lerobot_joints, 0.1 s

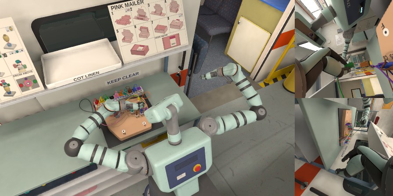R joints 135 134 -86 110 -64 77 63, 480 -433 180, 74 -5 -67, 8 100 2, 16, tips 12 19 105, 12 59 105, 5 36 62. L joints 121 86 -82 122 -3 47 24, 462 37 173, 35 -84 -41, 80 50 -33, 2, tips 14 -29 104, 14 -49 104, 6 -38 52. Torso joints 59. Base. Camera -220 322 1096, 58 -27 -76, -44 -90 -2
{"right_j1.pos": 134.8, "right_j2.pos": 134.0, "right_j3.pos": -86.4, "right_j4.pos": 109.7, "right_j5.pos": -63.6, "right_j6.pos": 76.8, "right_j7.pos": 62.9, "right_grip.pos": 20, "right_thumb_x.pos": 12.4, "right_thumb_y.pos": 19.1, "right_thumb_z.pos": 104.6, "right_index_x.pos": 12.5, "right_index_y.pos": 59.2, "right_index_z.pos": 105.1, "right_middle_x.pos": 5.3, "right_middle_y.pos": 36.4, "right_middle_z.pos": 62.1, "left_j1.pos": 121.3, "left_j2.pos": 86.4, "left_j3.pos": -82.0, "left_j4.pos": 121.9, "left_j5.pos": -2.7, "left_j6.pos": 47.1, "left_j7.pos": 24.0, "left_grip.pos": 2, "left_thumb_x.pos": 13.8, "left_thumb_y.pos": -29.3, "left_thumb_z.pos": 103.7, "left_index_x.pos": 14.0, "left_index_y.pos": -48.5, "left_index_z.pos": 104.3, "left_middle_x.pos": 5.8, "left_middle_y.pos": -38.3, "left_middle_z.pos": 52.5, "t1.pos": 59.5, "forward.pos": 0.0, "left.pos": 0.0, "turn_left.pos": 0.0}

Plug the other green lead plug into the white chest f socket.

{"right_j1.pos": 134.8, "right_j2.pos": 134.0, "right_j3.pos": -86.4, "right_j4.pos": 109.7, "right_j5.pos": -63.6, "right_j6.pos": 76.8, "right_j7.pos": 62.9, "right_grip.pos": 20, "right_thumb_x.pos": 12.3, "right_thumb_y.pos": 19.2, "right_thumb_z.pos": 104.6, "right_index_x.pos": 12.4, "right_index_y.pos": 58.7, "right_index_z.pos": 105.0, "right_middle_x.pos": 5.3, "right_middle_y.pos": 36.5, "right_middle_z.pos": 62.0, "left_j1.pos": 122.3, "left_j2.pos": 85.6, "left_j3.pos": -81.9, "left_j4.pos": 121.3, "left_j5.pos": -13.7, "left_j6.pos": 59.9, "left_j7.pos": 18.7, "left_grip.pos": 0, "left_thumb_x.pos": 16.0, "left_thumb_y.pos": -52.8, "left_thumb_z.pos": 92.8, "left_index_x.pos": 17.9, "left_index_y.pos": -25.5, "left_index_z.pos": 92.3, "left_middle_x.pos": 5.8, "left_middle_y.pos": -38.4, "left_middle_z.pos": 52.5, "t1.pos": 59.5, "forward.pos": 0.0, "left.pos": 0.1, "turn_left.pos": 0.0}
